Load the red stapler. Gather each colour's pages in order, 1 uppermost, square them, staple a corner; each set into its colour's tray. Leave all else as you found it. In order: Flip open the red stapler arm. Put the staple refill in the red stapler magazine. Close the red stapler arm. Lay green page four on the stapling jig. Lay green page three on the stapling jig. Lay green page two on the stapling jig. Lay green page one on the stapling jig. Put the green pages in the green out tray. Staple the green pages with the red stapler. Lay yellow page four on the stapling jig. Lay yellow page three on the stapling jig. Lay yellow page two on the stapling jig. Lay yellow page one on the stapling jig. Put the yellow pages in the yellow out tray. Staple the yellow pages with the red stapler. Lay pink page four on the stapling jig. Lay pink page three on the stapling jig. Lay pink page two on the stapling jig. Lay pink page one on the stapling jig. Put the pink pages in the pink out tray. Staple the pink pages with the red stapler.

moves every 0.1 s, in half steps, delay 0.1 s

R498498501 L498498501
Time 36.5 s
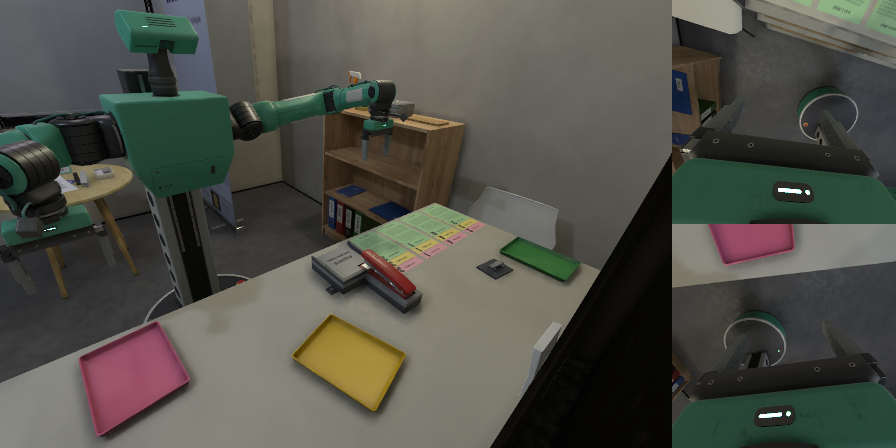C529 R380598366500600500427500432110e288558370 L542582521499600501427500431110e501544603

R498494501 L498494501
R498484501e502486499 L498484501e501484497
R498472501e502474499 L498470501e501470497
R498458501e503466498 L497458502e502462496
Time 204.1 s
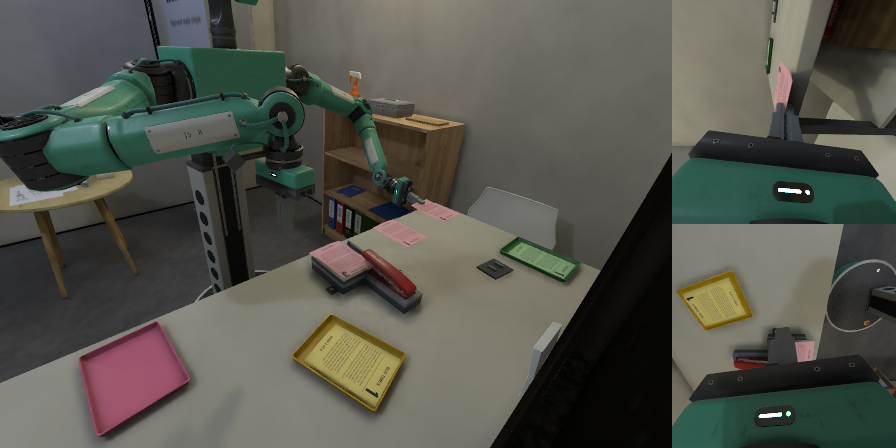C529 R480576380500600500424500565000e390539369 L593626517563517425489598513002e532557626

hold
L496482500
L496462500
L490436499
L478416490
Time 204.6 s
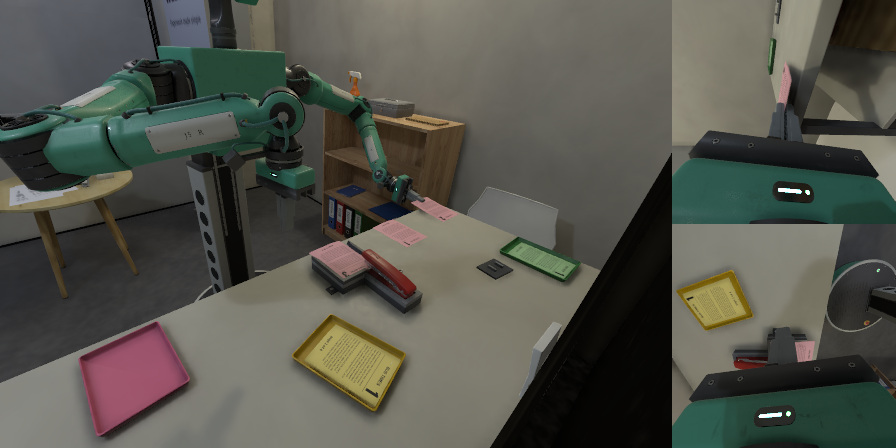C529 R480576380500600500424500565000e390539369 L592623518564517425489598513002e532555628

L455424470
L432444449
L409464430
L396480419499502498500e510552469
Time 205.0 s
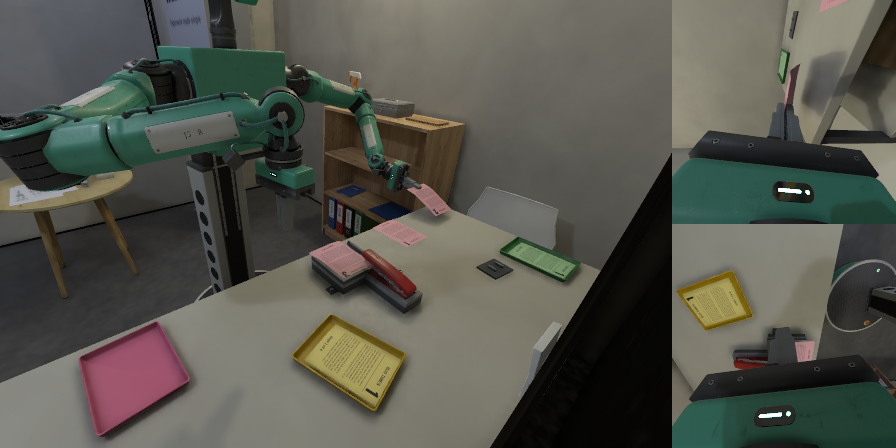C529 R480576380500600500424500565000e390539369 L581606509564518425489598513002e533550629

L392486417
L394486416
L391486415500502500500
L390486418e502590427
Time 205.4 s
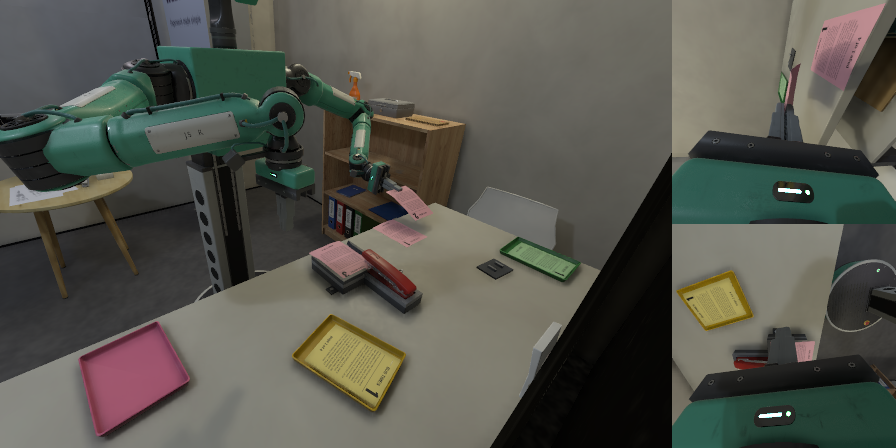C529 R480576380500600500424500565000e390539369 L560604493563517424489599513002e534562621

L389486416e497596414
L392486417e489598405
L391486415500502500500e479598395
L389486416e469594386
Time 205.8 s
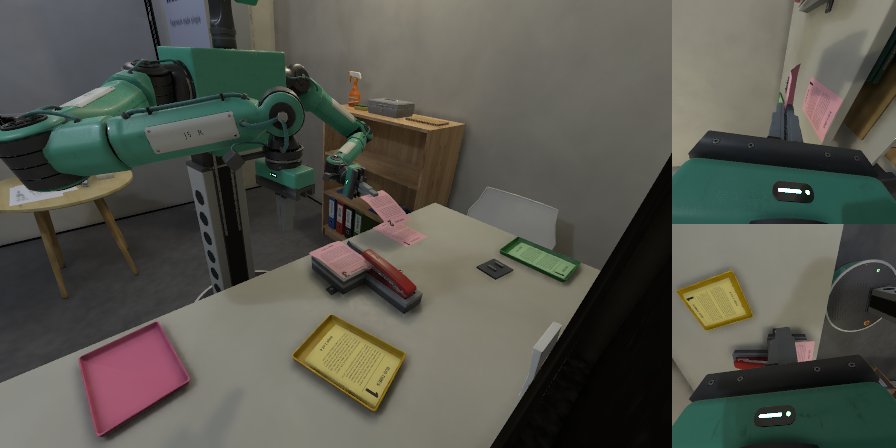C529 R480576380500600500424500565000e390539369 L536601475563517424489598513002e533583603

L389488423e457588384
L386490427e446580386
L384494431e437572386
L387498436e430560395
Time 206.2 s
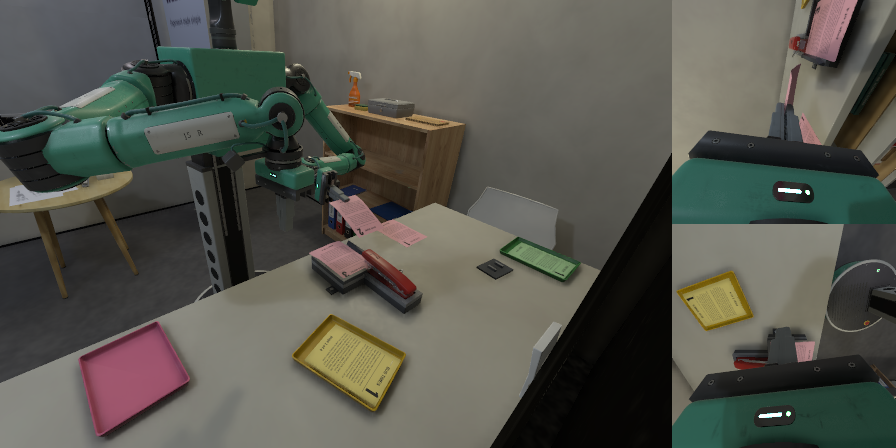C529 R480576380500600500424500565000e390539369 L508599455562518424489598514002e519607572

L405516446e435544420
L428534456e448530445
L463552468501500502500e468516472
L495560475505500504500e489506488
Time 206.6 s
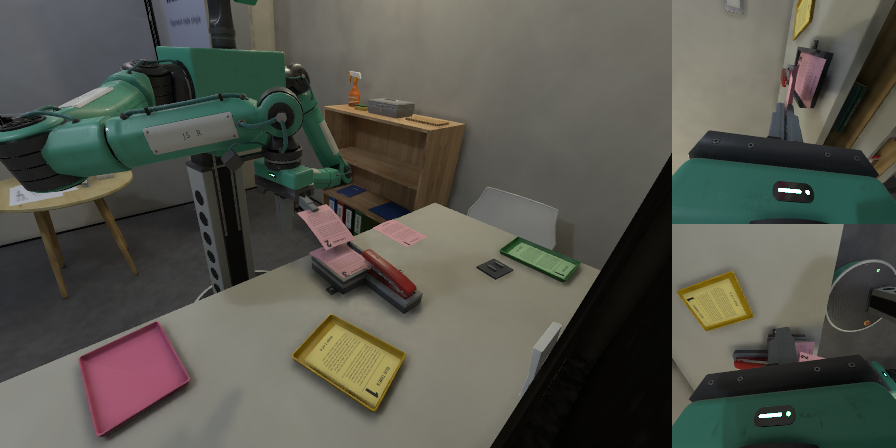C529 R480576380500600500424500565000e390539369 L490602444562517424489598514002e508614560

L518550471510502510500
L534532462515502514500
L539516455522500518500
L540506454525500520500
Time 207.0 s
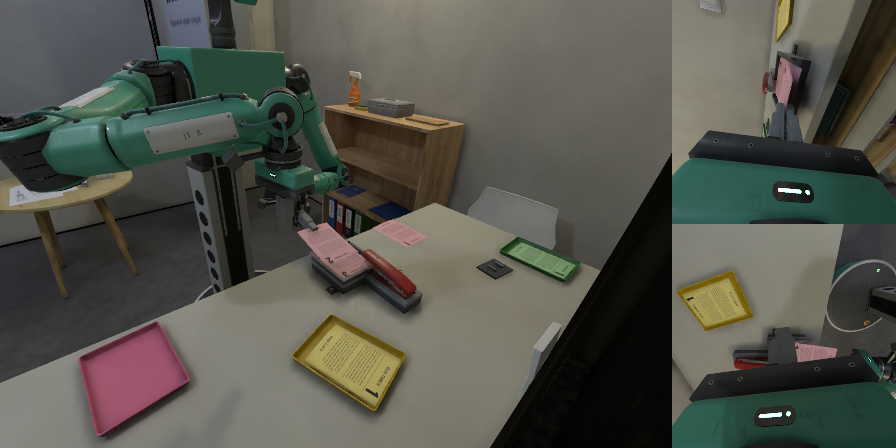C529 R480576380500600500424500565000e390539369 L493613436560527425483596521002e507614556

L536502458524500521500
L531498466522500518500
L522498478517500513500
L512496489510500510500
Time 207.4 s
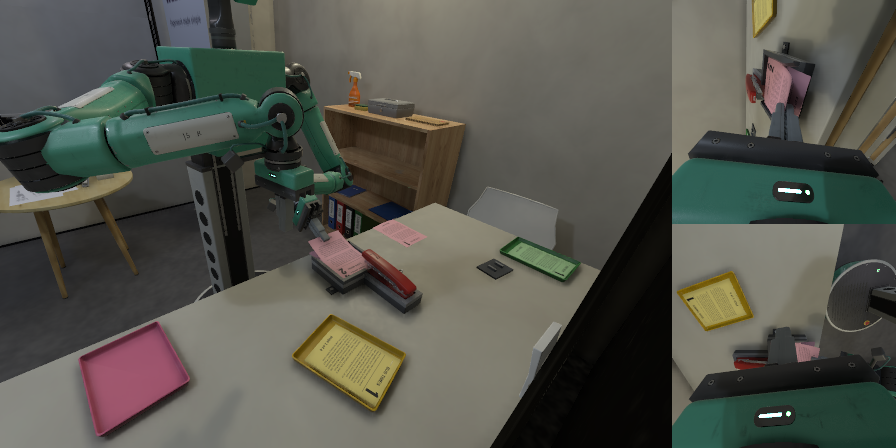C529 R480577380500600500424500565000e390539369 L501615426555548432470588538002e510611545

L505498497506500506500
Le508494493
L499498503
hold
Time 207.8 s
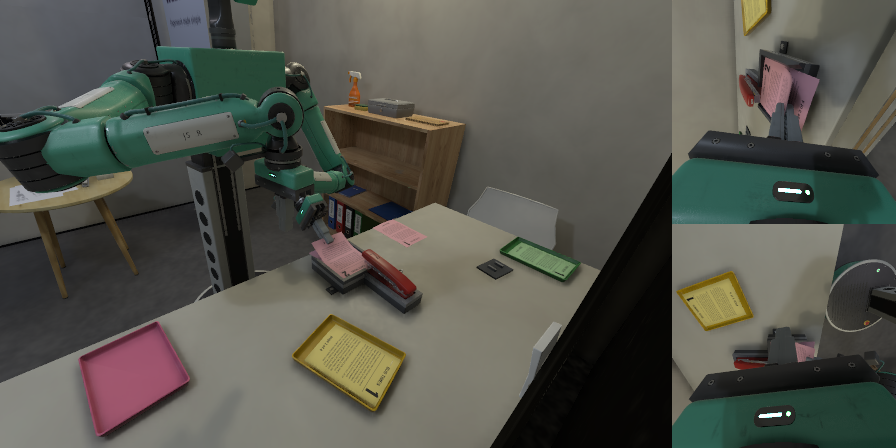C529 R480576380500600500424500565000e390539369 L502615425553555435466584542002e511610541

hold
hold
L502498503
hold
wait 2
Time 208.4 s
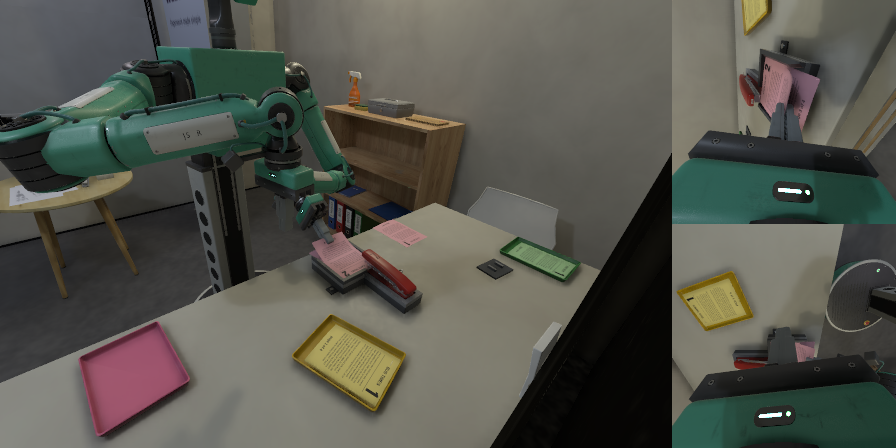C529 R480576380500600500424500565000e390539369 L502614425553555435466584542002e512609542

L500498504500500500512
hold
L501498502
hold
L495498507
